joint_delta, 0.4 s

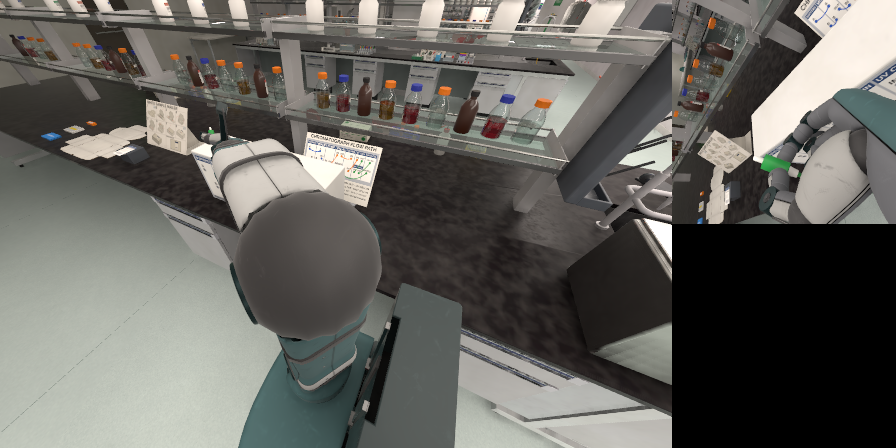R joints 35 -13 124 -4 120, 512 -291 1332, 100 -6 6, -2 -83 -56, 2, tips 18 35 106, 20 56 108, 6 46 62. Torso joints 642. Base. Head -66 46. Camera -27 99 1595, 29 -64 -72, -91 -41 0

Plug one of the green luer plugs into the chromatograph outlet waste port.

R505494498525511498t501508496i501492495m500500500 B500500500 E501500
